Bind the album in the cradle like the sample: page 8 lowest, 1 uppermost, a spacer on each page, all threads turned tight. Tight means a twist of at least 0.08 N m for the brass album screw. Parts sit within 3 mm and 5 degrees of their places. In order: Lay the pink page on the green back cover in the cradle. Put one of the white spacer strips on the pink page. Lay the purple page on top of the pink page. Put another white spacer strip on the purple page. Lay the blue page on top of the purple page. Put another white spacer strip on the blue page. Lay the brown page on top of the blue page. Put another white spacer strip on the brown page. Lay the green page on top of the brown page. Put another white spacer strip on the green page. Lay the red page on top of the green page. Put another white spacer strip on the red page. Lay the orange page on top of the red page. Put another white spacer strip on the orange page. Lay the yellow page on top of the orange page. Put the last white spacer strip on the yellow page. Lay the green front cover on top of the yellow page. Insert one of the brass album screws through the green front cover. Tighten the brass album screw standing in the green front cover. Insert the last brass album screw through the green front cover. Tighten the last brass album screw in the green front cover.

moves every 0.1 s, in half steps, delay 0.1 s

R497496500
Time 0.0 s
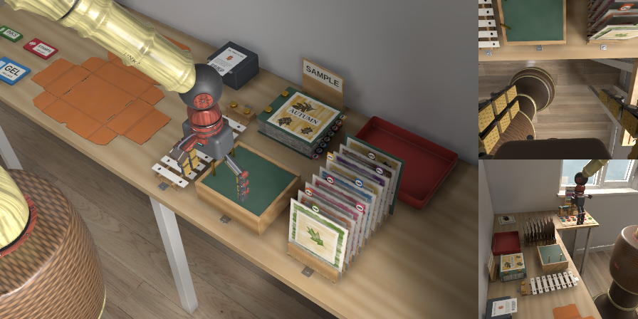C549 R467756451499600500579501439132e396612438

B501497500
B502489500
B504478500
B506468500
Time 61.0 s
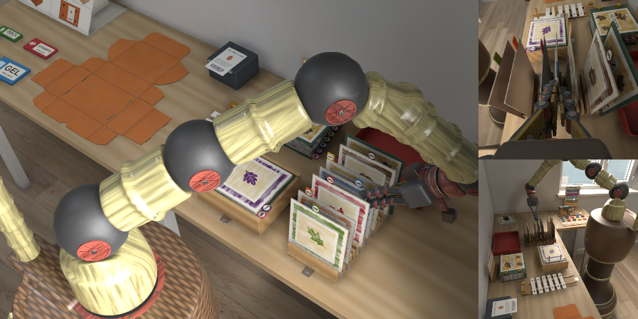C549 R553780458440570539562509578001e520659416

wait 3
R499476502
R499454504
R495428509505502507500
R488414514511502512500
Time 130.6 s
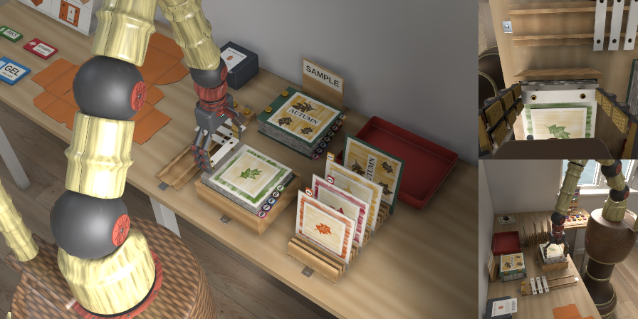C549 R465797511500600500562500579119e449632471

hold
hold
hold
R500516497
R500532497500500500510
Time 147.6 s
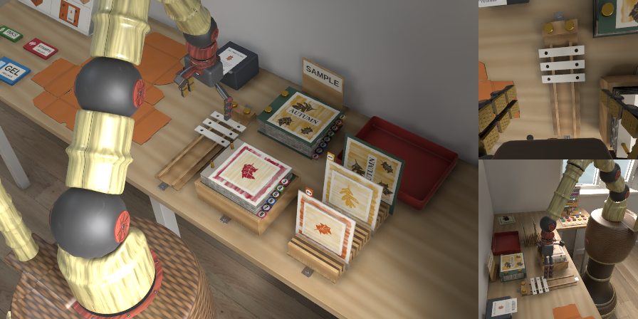C549 R455792550495599510576510435132e443638479

R498576499490496494500
R501580493491496495500
R500576494494496495500
R501548496497498497500
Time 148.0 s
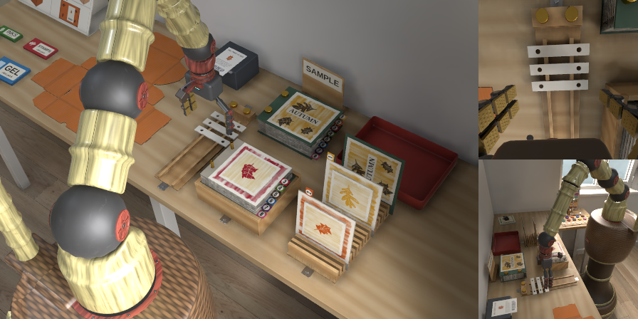C549 R455810550499600501578501438132e442653490

R500514497
R501496496
hold
hold
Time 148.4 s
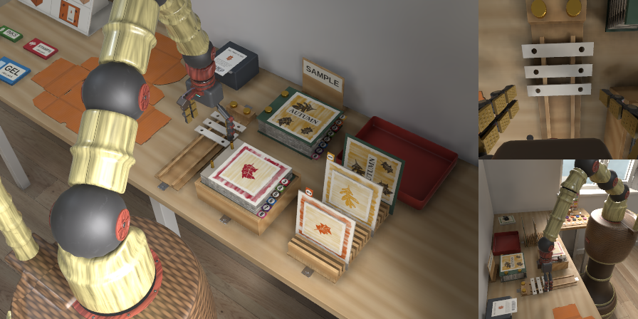C549 R455814550500600500579500438132e442658493

hold
hold
R503496497
hold
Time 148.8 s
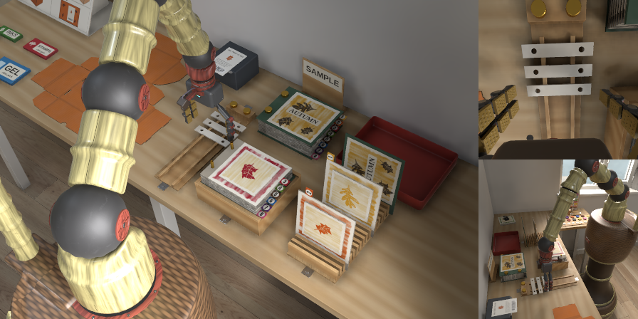C549 R455814550500600500579500438132e442658493

hold
hold
R500510497
R500524497
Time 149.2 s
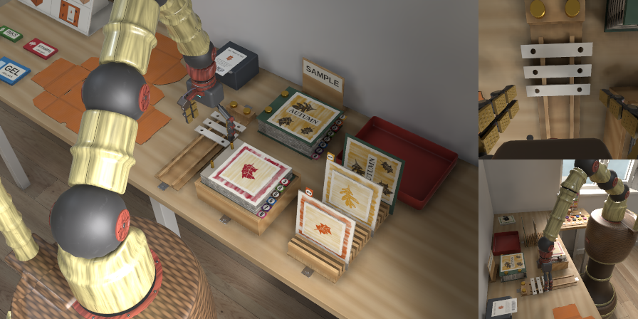C549 R456815550500600500579500438132e442658493

R500530497
R501524498
R500512497
hold
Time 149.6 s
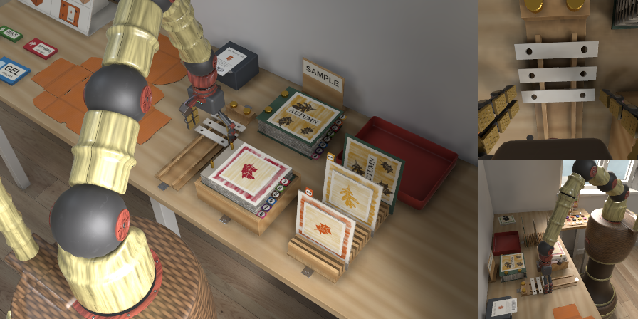C549 R456821550500600500579500438132e443663495

hold
R501496496500500500480
hold
hold
hold
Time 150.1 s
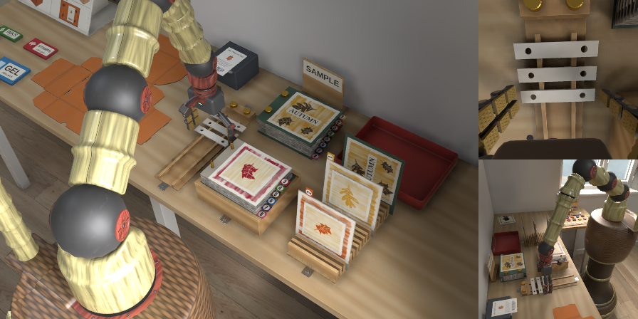C549 R456821550500600500579500438132e443663495

hold
hold
hold
hold
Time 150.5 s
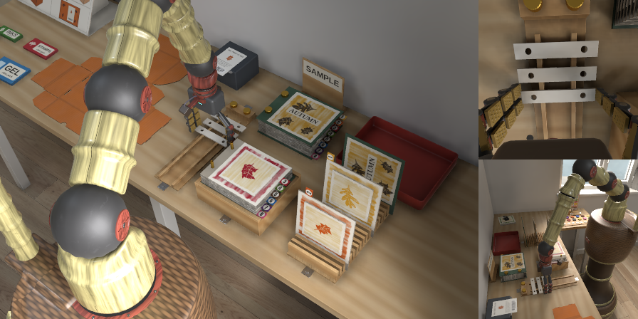C549 R456821550500600500579500438119e443663495

hold
hold
R500480497500498500490
R500462497500496500500
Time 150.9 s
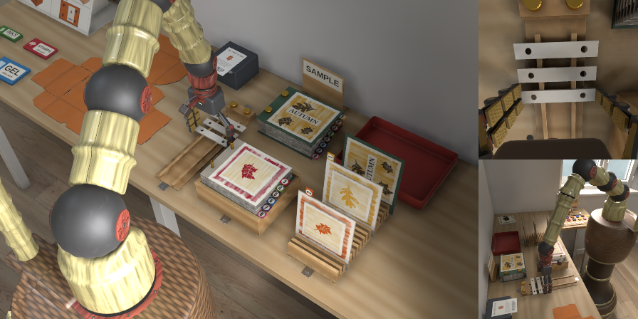C549 R456821550500600500579500438119e443663495

R502450494500484500500
R502450489500472500500
R502452486500466500500
R502452486498464499500
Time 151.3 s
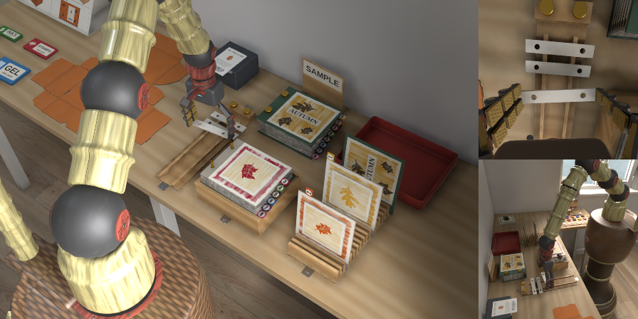C549 R456811548500600500587500451119e442656492

R503452487498462499500
R503450487500462500500
R504452483499462502500
R504454480499464502500
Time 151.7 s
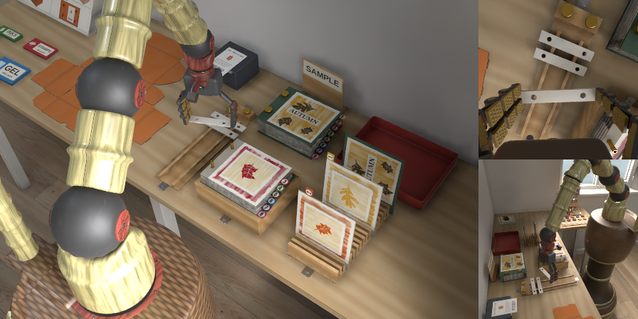C549 R456801546500600500598500478119e442648487

R504458480500464500500
R504464477500462500500
R507468474498462499500
R508472470498464499500
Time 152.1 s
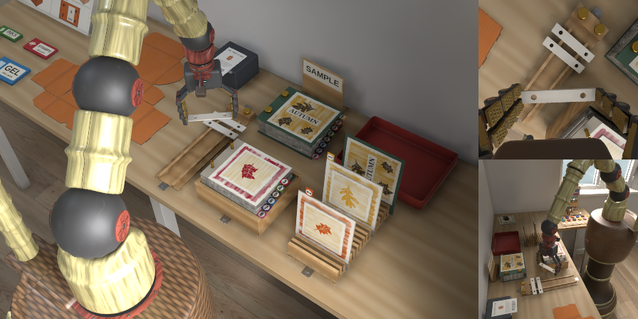C549 R457793541500600500600500507119e442640482

R506478466500464500500
R506482463500462500500
R507486461500462500500
R508488460500464500500
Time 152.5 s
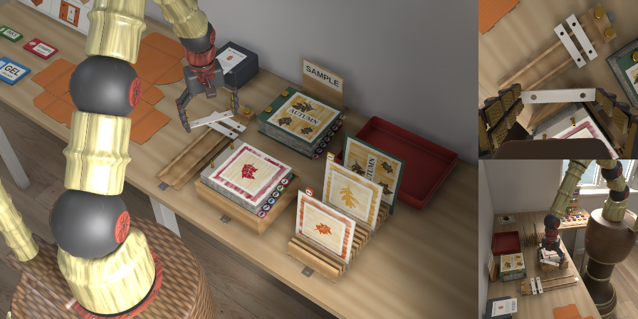C549 R458790534500600500594500535119e442635477

R509492455500464500500
R509496452498464499500
R509498450498464499500
R508498451499464502500
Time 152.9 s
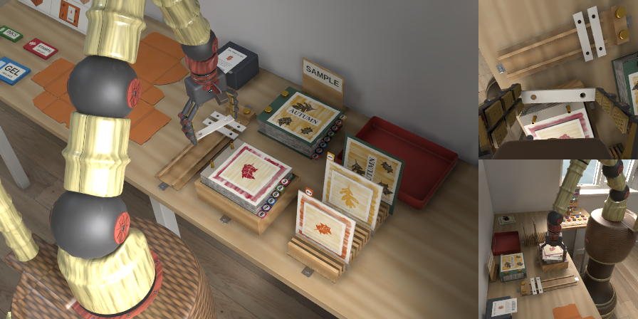C549 R460789525500600500580499560119e444631472

R509500452499466502500
R509504455500470500500
R507514461498482499500
R505520473500492500500
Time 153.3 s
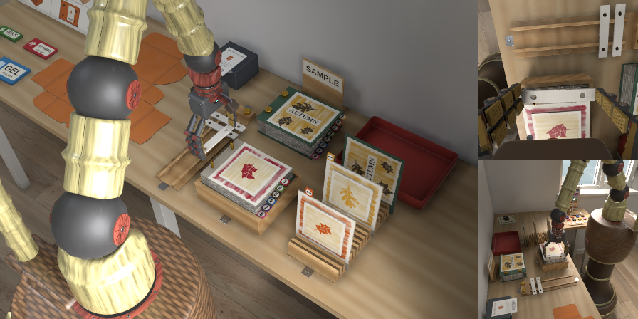C549 R462790515500600500564500577119e446629469

R502514486500498500500
hold
R500496497
hold
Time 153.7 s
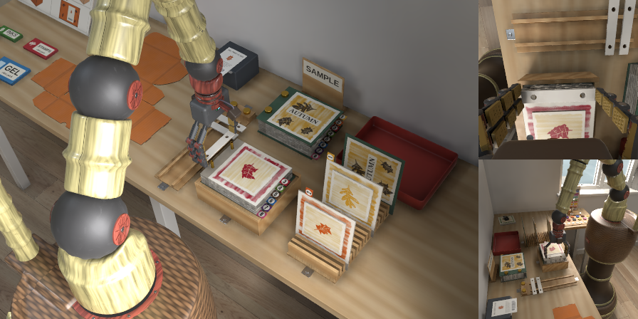C549 R462793513500600500562500578119e447630470

hold
hold
R512500489
R520504483
R516506485
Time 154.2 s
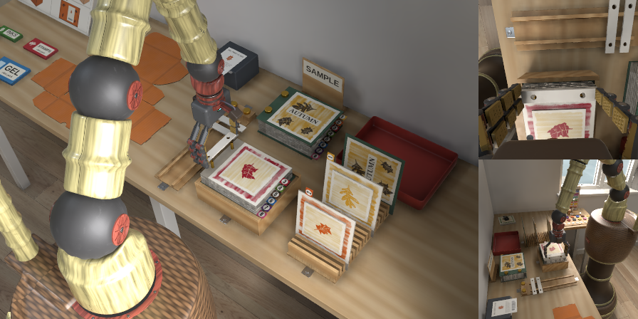C549 R464794512500600500562500578119e448630470

R507506492
R500508497
R498510499
R500506497
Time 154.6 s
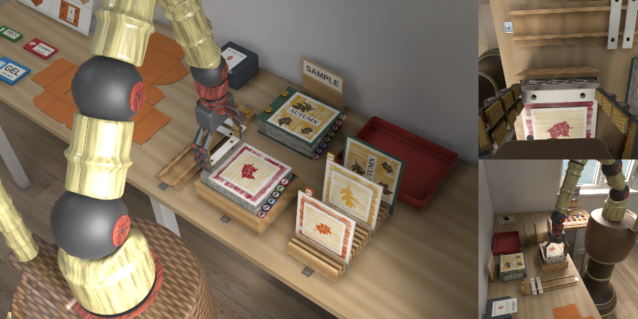C549 R465796511500600500562500578119e449631470

hold
hold
hold
hold
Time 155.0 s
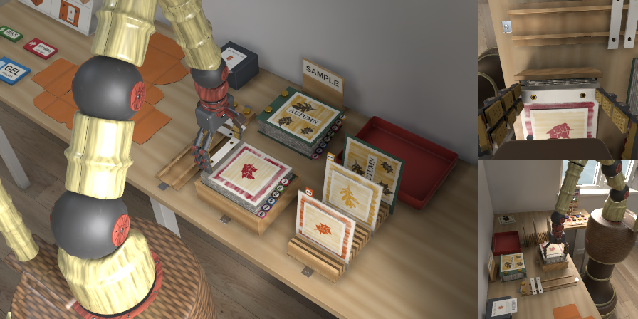C549 R465797511500600500562500578119e450632471

hold
R501510498
R500520497500500500510
R500516497500500500509
hold
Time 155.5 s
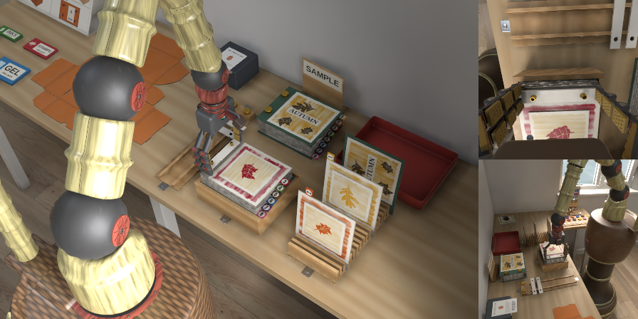C549 R465799511500600500562500578119e450634473

hold
hold
hold
hold
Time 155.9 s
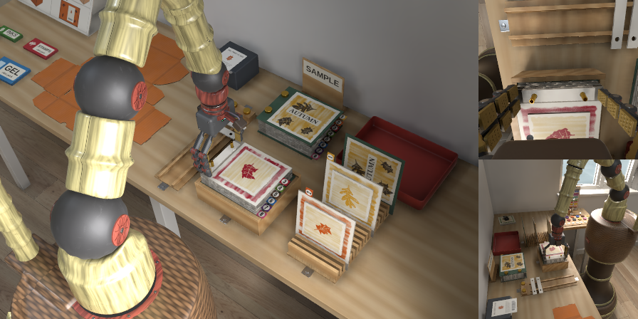C549 R465800511500600500562500578128e450635473

hold
R503454497
R508412491502500501460
R524398476505500507460
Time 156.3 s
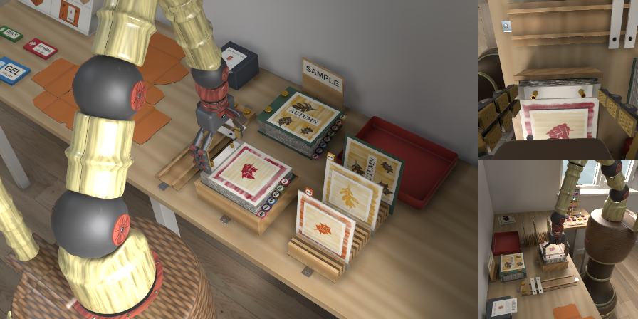C549 R466794511500600500562500578128e450632471

R541412459508500512460
R554422452510500516500
R560426449508500518500
R560428449510502516460
